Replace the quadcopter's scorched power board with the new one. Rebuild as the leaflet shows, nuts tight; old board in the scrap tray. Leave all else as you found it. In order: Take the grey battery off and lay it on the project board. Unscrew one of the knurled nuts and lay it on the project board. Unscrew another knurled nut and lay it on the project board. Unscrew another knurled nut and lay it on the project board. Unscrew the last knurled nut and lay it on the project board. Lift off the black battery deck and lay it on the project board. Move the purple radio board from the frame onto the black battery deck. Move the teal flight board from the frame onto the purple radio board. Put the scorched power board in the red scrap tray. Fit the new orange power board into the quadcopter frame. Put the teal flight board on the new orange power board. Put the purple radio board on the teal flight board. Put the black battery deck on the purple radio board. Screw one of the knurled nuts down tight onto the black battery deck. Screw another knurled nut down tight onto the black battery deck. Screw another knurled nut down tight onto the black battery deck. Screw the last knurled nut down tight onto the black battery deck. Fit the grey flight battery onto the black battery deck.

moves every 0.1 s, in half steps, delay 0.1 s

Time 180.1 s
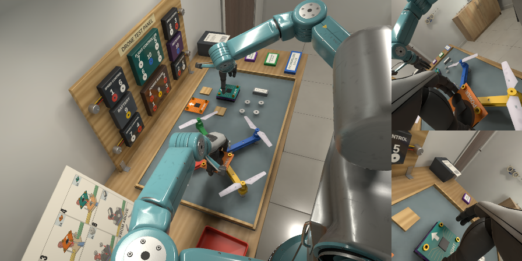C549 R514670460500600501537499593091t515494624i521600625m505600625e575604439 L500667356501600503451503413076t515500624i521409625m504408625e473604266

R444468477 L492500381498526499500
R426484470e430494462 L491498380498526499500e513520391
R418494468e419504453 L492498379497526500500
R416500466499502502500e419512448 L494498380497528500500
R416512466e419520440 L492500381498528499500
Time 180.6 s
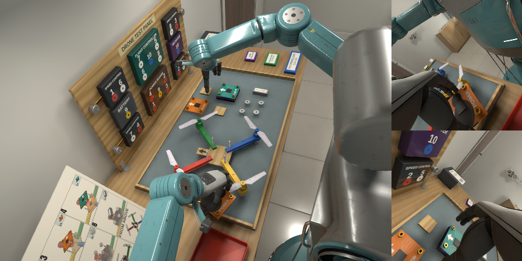C549 R497665453500600501538499593091t515494624i521600625m505600625e561603431 L498666327501600502434502425076t515500624i521409625m504408625e476609242

R420526467 L493506384498526499500
R444546477500500500500 L494530398498522499500
R471562488 L496556421498518499500
R488556498 L498560456
R497536500 L499550486
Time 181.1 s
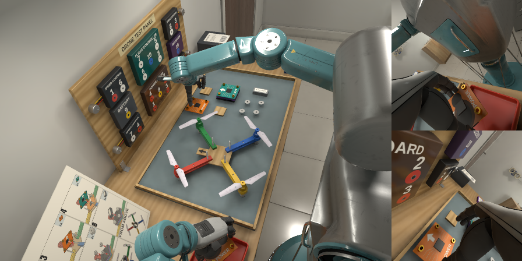C549 R482676447500600500538500592091t515494624i521600625m505600625e544612418 L497674301502600502420503440076t515500624i521409625m504408625e486617220

R500518500 L500528497
L500510500
hold
hold
L500516497490500494500
L498532496481502489500
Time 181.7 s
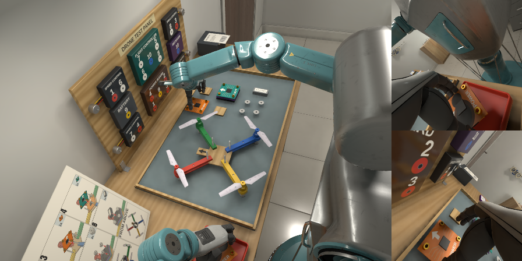C549 R482680447500600500538500592091t515494624i521600625m505600625e544615417 L497680300503600501420503440076t515500624i521409625m504408625e485620220

L498538496483502489500e480504530
L498534496490500494500
L500528497
R500500500 L500522500t500495501i500503501m500502500
L499512502t500498500i500501500m500501500
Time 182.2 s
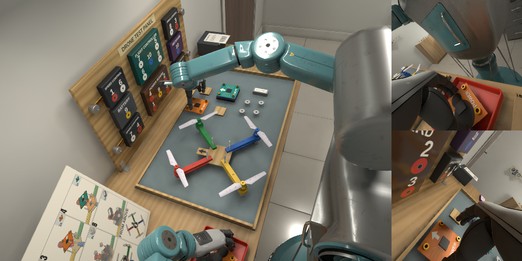C549 R482680447500600500538500592091t515494624i521600625m505600625e544615417 L497689299509599490420501440076t515500624i521409625m504408625e482622225

L500504500t500501500i500499500m500499500
Lt500501500i500499500m500498500
Lt500502500i500498500m500497500
Lt500502500i500497500m500497500
Lt500503500i500497500m500497500
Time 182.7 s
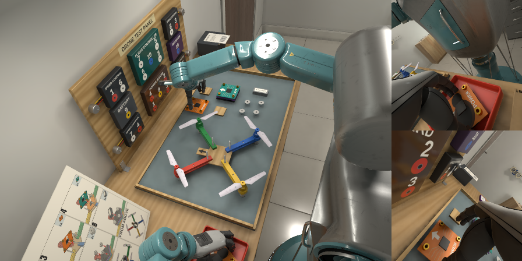C549 R482680447500600500538500592091t515494624i521600625m505600625e544615417 L497690299509599490420501440081t515502624i521407625m504406625e482622225

Lt500501500i500497500
hold
Lm500499500
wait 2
R500506500 L500478500
R500512500503500500500 L499454502500498500500t500502500i500497500m500497500
R501518498 L496434505502490501500t500508499i500492499m500492500
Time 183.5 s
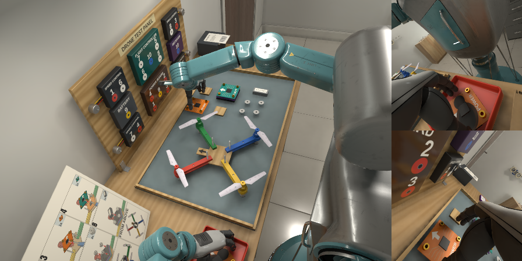C549 R482680447500600500538500592091t515494624i521600625m505600625e543616417 L497686299509599490420501440085t515504624i521403625m504403625e483621224

R500522497501500498500 L492424509503480503500t500508499i500491499m500491500
R500524500501500498500 L486408517505466507500t500506499e520464473
R500524500 L479398522508454509500
R500520500 L479398525508450512500
R498516499 L482406521507454511500
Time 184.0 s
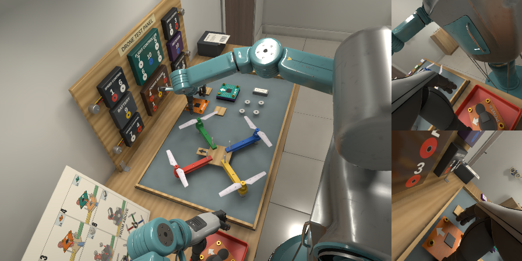C549 R482686447501600502538498592091t515494624i521600625m505600625e542620416 L493663303505600497441500420096t515512623i521395625m504394625e488613217

R500512500 L486430517504464508500
R500510500t500504500i500497500m499497500 L491456511502476504500
Rt500510500i500491500m499491500 L496480505
Rt500513500i500488500m500487500 L499494502
Rt500511500i500489500m500488500 L499500502500500500500
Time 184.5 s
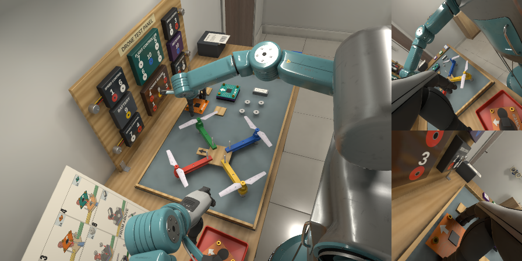C549 R482689447501600502538498592080t515499624i521594625m504595625e542621416 L490649306500600500461500408096t515512623i521396625m504394625e490610216

Rt500504500i500499500m500500501
Rt500507501i500499501m500501500
hold
Rt500509501i500495501m500497500
Ri500494500m500496500
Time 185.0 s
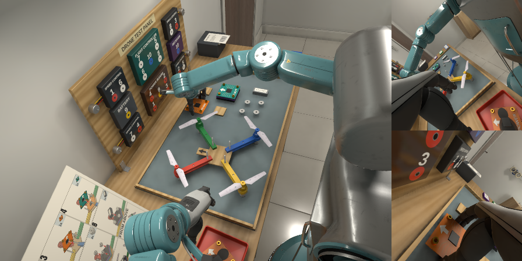C549 R482689447501600502538498592077t515501624i521593626m504594625e542621416 L490649306500600500461500408096t515512623i521396625m504394625e490610216

hold
hold
R500480500
R500458500
R500446500
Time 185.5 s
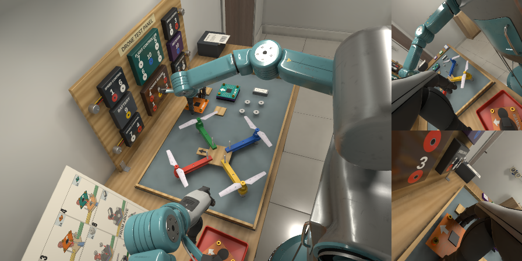C549 R482686447501600502538498592076t515501624i521592625m504593625e542620416 L490649307500600500461500408096t515512623i521396625m504394625e490610216

R500446500e504464501
R500446500
R500444497
R507446482
R512450461
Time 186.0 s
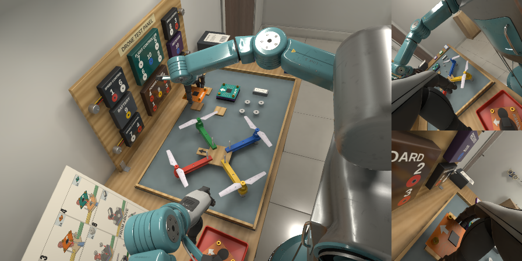C549 R482671446501600502538498592076t515501624i521592625m504593625e544611417 L490649306500600500461500408096t515512623i521396625m504394625e490610216

R520464433500498500500
R526480410e513468506
R530492395500498500500e507470498
R531498391500496500500
R533500389e495470481
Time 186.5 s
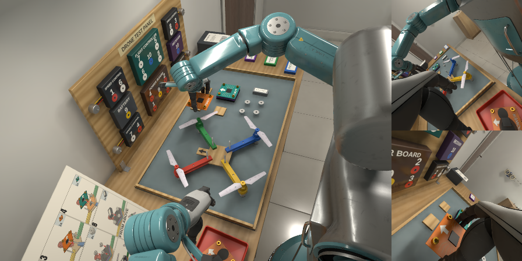C549 R489664422500600503536498593076t515501624i521592625m504593625e548601418 L490649306500600500461500408096t515512623i521396625m504394625e489610216

R534502388498498499500e487466468
R532500386498498499500e482462456 Le498496499
R532502386e479468451
R534504388498498499500
R532510394
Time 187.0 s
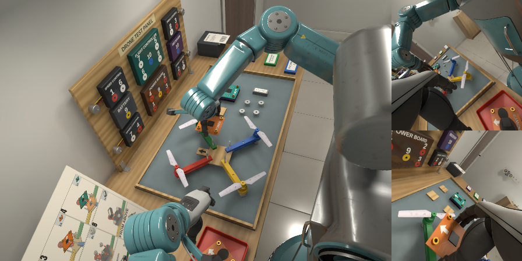C549 R497664395500600503534498594076t515501624i521592625m504593625e544593410 L490649306500600500461500408096t515512623i521396625m504394625e490609216

R523520420498498499500
R515526448498498499500 L500500500
R509518474
R502506491
hold
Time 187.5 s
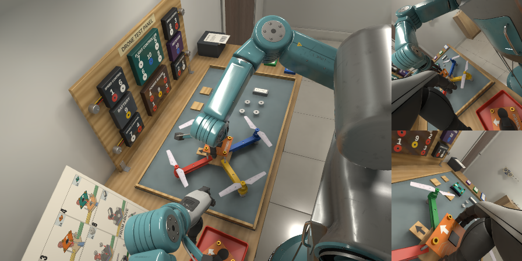C549 R502669379500600502533498594076t515501624i521592625m504593625e539595402 L490649306500600500461500408096t515512623i521396625m504394625e490609216

hold
R499508502498500496500
R497516500497500495500
R497518500498500496500
R499516502
R500518500
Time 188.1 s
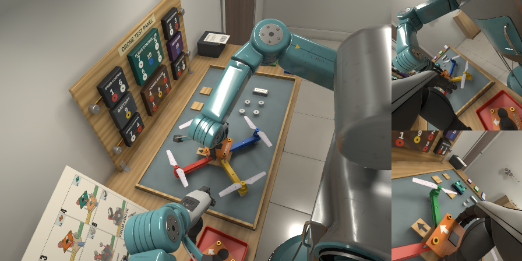C549 R502672379503600501533498594076t515501624i521592625m504593625e538598402 L490649306500600500461500408096t515512623i521396625m504394625e490609216

R500520500
R500520500t501508501
R500518500
R500520500
R500520500
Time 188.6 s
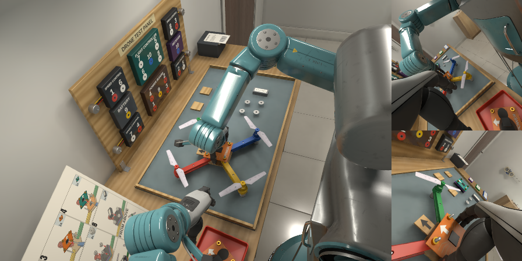C549 R502677379503600501533498594076t515501625i521592625m504593625e537601401 L490649306500600500461500408096t515512623i521396625m504394625e490609216

R500518500
R500514500t501506500i500496500m500497500
R500510500t500502500i500499500m500499500
Rt500499500i500501500m500501500
Rt500499500i500501500m500502500
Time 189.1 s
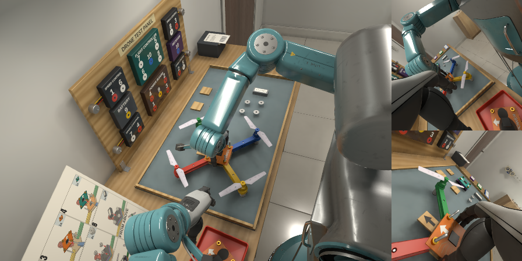C549 R502681379503600501533498594077t515501624i521593625m504593625e536603401 L490649306500600500461500408096t515512623i521396625m504394625e490609216

Rt500498500i500502500m500502500
Rt500498500i500503500m500503500
Rt500495500i500506500m500505500
hold
Rm500503500
Rt500498500
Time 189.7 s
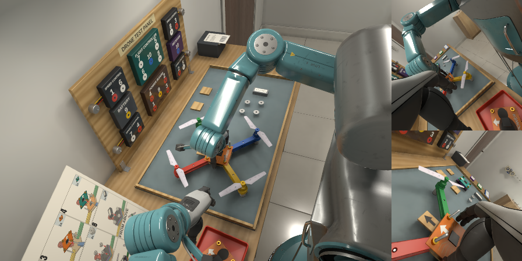C549 R502681379503600501533498594091t515494624i521600625m504599625e536603401 L490649306500600500461500408096t515512623i521396625m504394625e490609216

Rt500499500
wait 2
R500472500e506478499
R500444503e513460503
R503430518
R506434539
R512456573
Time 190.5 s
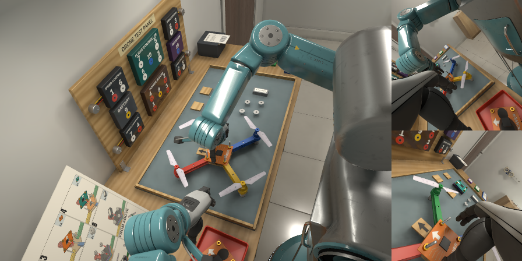C549 R502669381503600501533498594091t515494624i521600625m504599625e541594405 L490649306500600500461500408096t515512623i521396625m504394625e490609216

R518480601500502500500e554470561
R520496616e556472557
R519498618500502503500e561480558
R519500620e560502563
R519500620500502500500e560514563
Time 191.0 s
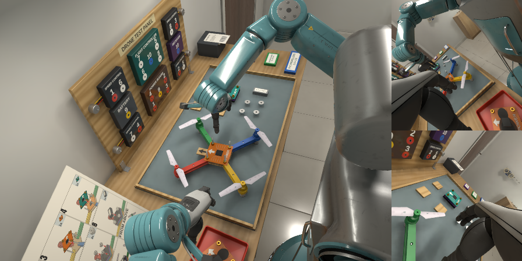C549 R507665410502600500534499594091t515494624i521600625m504599625e556590421 L490649306500600500461500408096t515512623i521396625m504394625e490610216

R519500620500502500500
R521500619502502501500
R521502619502502501500
R519504620502502501500
R519516615500502503500e544536537
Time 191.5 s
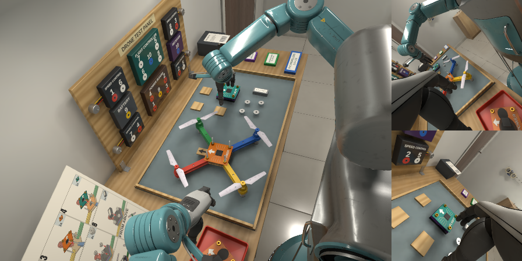C549 R512665439501600500536500593091t515494624i521600625m504599625e569593432 L490649306500600500461500408096t515512623i521396625m504394625e490609216

R519532602e536550532
R510544566502502501500e518550523
R504544527e507542514
R501530506
hold
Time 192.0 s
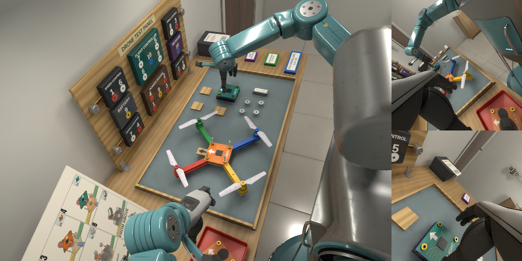C549 R516674461500600500537500593091t515494624i521600625m504599625e576606440 L490649306500600500461500408096t515512623i521396625m504394625e490609216

hold
hold
hold
R500522497503500500500
R498542496504500498500
R498544499
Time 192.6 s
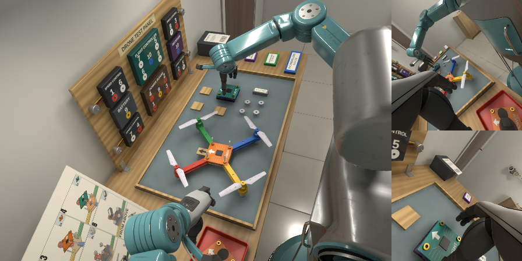C549 R516678460501600501537499593091t515494624i521600625m504599625e575608439 L490649306500600500461500408096t515512623i521396625m504394625e490609216

R500534500
R500520500
hold
R500500500
Rt500503500i500496500m500497500
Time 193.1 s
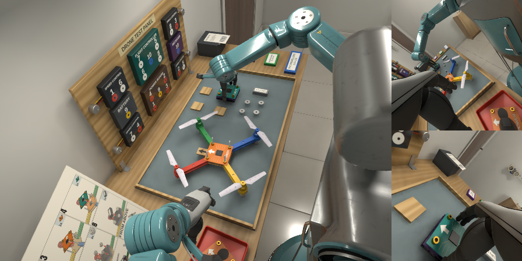C549 R515684460501600502537498593091t515494624i521600625m504599625e573610439 L490649306500600500461500408096t515512623i521396625m504394625e490609216

Rt500509500i500490500m500492500
Rt500512500i500487500m500488500
Rt500511500i500494500m500489500
Rt500501500i500498500m501500500
Rt500505501i500497501m500501500
Rt500507501i500495501
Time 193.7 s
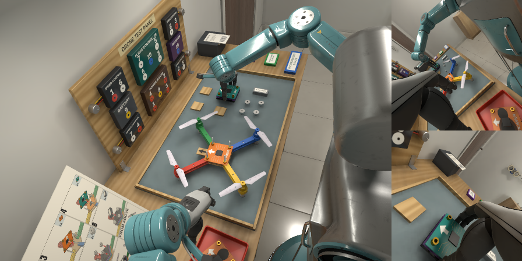C549 R515684460501600502537498593077t515500624i521591625m504592626e574610439 L490649306500600500461500408096t515512623i521396625m504394625e490609216

Rt500508501m500498500
hold
hold
R500478500
R500458500
R500446500e510470498
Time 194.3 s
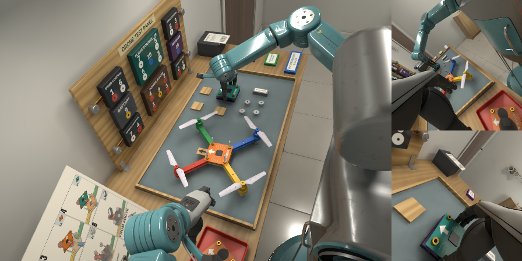C549 R515683460501600502537498593076t515501624i521591626m504592626e574610439 L490649306500600500461500408096t515512623i521396625m504394625e490609216

R500444497
R497442487
R496446471
R489458441500498500500
R485474415e473478483
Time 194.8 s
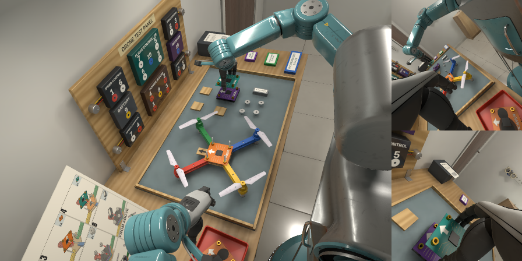C549 R515666456501600502537498593076t515501624i521591626m504592626e575601438 L490649306500600500461500408096t515512623i521396625m504394625e490609216

R484488395500498500500e462478476
R483498387
R480500384500498500500
R481500382e441480456
R483500384498498499500e437472445
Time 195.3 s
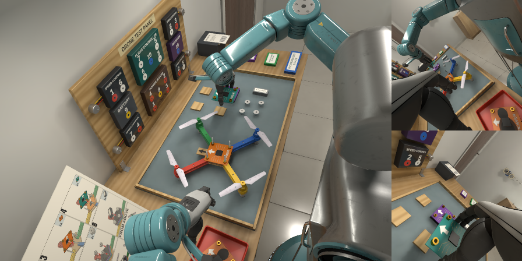C549 R510664427500600503535497594076t515501624i521591626m504592626e562597430 L490649306500600500461500408096t515512623i521396625m504394625e490609216

R481500385498498499500e440468434
R480502384e438474427
R480502384498498499500e442474420
R481504385t502507501e447478417
R482506391499498502500e453490422
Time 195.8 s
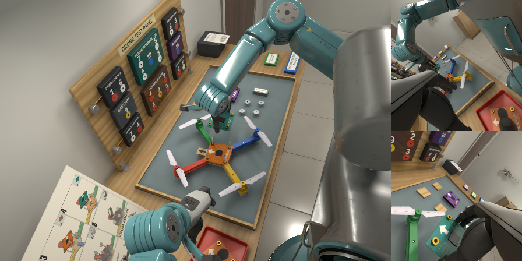C549 R505665395501600503533497594076t515501624i521591626m504592626e545590409 L490649306500600500461500408096t515512623i521396625m504394625e490609216

R487516416499498502500
R492526444
R496518473
R499506492t499507500
hold
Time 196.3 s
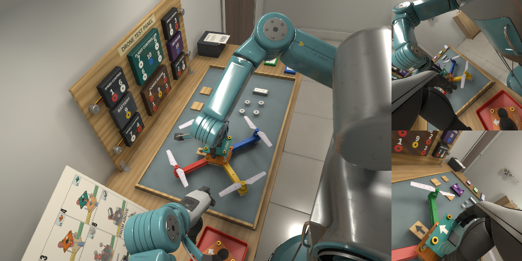C549 R502669378500600502533498595076t516501625i521592626m504592626e539592399 L490649306500600500461500408096t515512623i521396625m504394625e490609216

hold
R500508503
R500516503502498501500
R500518503
R499516502
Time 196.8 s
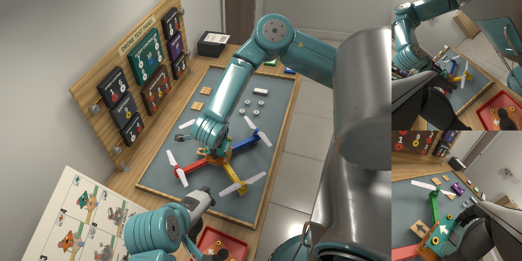C549 R502671379500600503532497595076t515501624i521592626m504592626e538593400 L490649306500600500461500408096t515512623i521396625m504394625e490609216

R500516500
R500518500
R500520500
R500520500
R500518500
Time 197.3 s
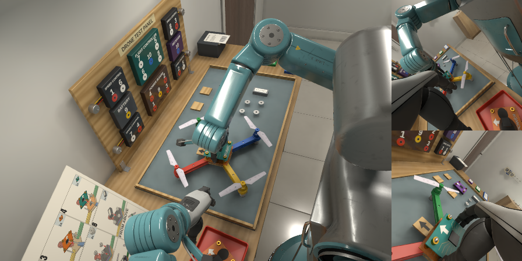C549 R502675379500600503532497595076t515501624i521592626m504592626e537596400 L490649306500600500461500408096t515512623i521396625m504394625e490609216

R500516500t500505501i500496500
R500510500t500502500i500499500m500499500
Rt500499500i500501500m500501500
Rt500499500i500502500m500502500
Rt500498500i500502500m500503500
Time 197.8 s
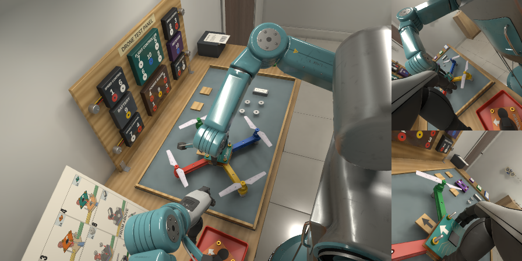C549 R502679379500600503532497595078t515500624i521593625m504593626e537598399 L490649306500600500461500408096t515512623i521396625m504394625e490609216

Rt500498500i500503500m500503500
Rt500495500i500506500m500506500
hold
hold
hold
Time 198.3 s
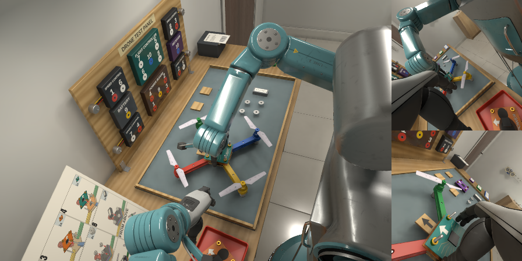C549 R502678379500600503532497595089t515495624i521599625m504599626e537598399 L490649306500600500461500408096t515512623i521396625m504394625e490609216

hold
hold
R500474500
R501446506
R505438528500502500500
R511448556e536464538
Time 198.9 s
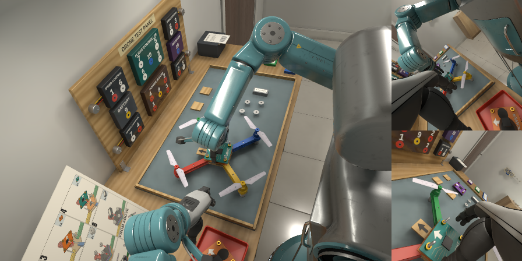C549 R502670381500600503532497595091t515494624i521600625m504600626e540593402 L490649306500600500461500408096t515512623i521396625m504394625e490609216

R513468587500502500500e546470554
R517486608
R519496618498502499500
R521500619498504499500
R519500620
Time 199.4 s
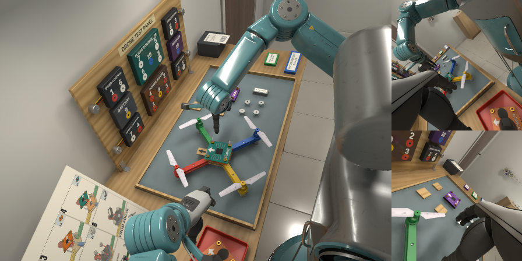C549 R507665406500600502534499594091t515494624i521600625m504600626e551589416 L490649306500600500461500408096t515512623i521396625m504394625e490609216

R518500619500502500500e559502552
R519500618499502502500e557504545
R519500618502504501500e557514545
R521502619500504500500e554534548
R519506618
